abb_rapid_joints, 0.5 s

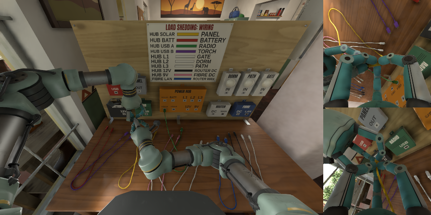R joints 58 8 -88 119 5 -100 -82, 515 129 227, 91 41 -3, 4 -17 -98, 1, tips 0 -10 144, 7 4 143, -6 3 143. L joints 107 28 -103 89 135 -103 -39, 544 146 221, 3 2 -100, 65 76 3, 9, tips 0 12 131, 10 -3 131, -13 -7 132. Torso joints 358. Base. Head 0 36. Camera 114 1 608, 81 0 -59, 0 -100 0
T_ROB_R: MoveAbsJ [58.3,8.1,-88.1,119.2,4.8,-100.5,-81.7], vmax, fine, tool0;
T_ROB_R: g_MoveTo 0.8;
T_ROB_R: Set_thumb [0.0,-10.4,144.1];
T_ROB_R: Set_index [7.5,3.8,143.4];
T_ROB_R: Set_middle [-5.6,3.0,143.0];
T_ROB_L: MoveAbsJ [107.0,28.2,-103.0,89.0,135.4,-103.5,-39.1], vmax, fine, tool0;
T_ROB_L: g_MoveTo 8.6;
T_ROB_L: Set_thumb [0.0,12.1,130.8];
T_ROB_L: Set_index [10.1,-3.0,130.9];
T_ROB_L: Set_middle [-12.5,-7.0,131.6];
Set_torso [357.8];
Set_base [0.0,0.0,0.0];
Set_head [0.1,36.0];

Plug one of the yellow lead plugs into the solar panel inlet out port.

T_ROB_R: MoveAbsJ [58.7,8.0,-88.1,118.3,4.8,-99.6,-81.6], vmax, fine, tool0;
T_ROB_R: g_MoveTo 0.5;
T_ROB_R: Set_thumb [0.0,-0.2,138.9];
T_ROB_R: Set_index [-6.8,-3.8,134.2];
T_ROB_R: Set_middle [7.7,-4.7,134.0];
T_ROB_L: MoveAbsJ [107.0,28.1,-102.9,89.1,135.5,-103.5,-39.1], vmax, fine, tool0;
T_ROB_L: g_MoveTo 0.0;
T_ROB_L: Set_thumb [0.0,8.2,128.5];
T_ROB_L: Set_index [2.6,-2.2,126.0];
T_ROB_L: Set_middle [-3.8,-1.4,126.6];
